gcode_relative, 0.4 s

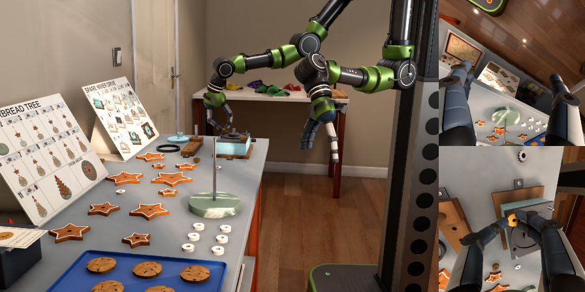R 627 -73 940, -31 4 -95, -94 12 31, 11, tips 0 -14 145, 12 14 147, -12 15 147. L 336 446 983, 0 0 -100, -39 92 0, 126, tips 0 75 145, 12 -74 147, -12 -74 147. Base. Camera 574 1664 1302, 4 -97 -25, -100 -4 1

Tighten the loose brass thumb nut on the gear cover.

T1 G91 G1 X-4.0 Y-4.8 Z-0.2 A0.0 B-0.3 C-49.8 S0.0
T1 M100 (thumb) 0.0 3.3 -1.5
T1 M100 (index) 0.0 -2.1 -0.8
T1 M100 (middle) 0.0 -1.1 0.0
T2 G91 G1 X0.3 Y0.0 Z-0.1
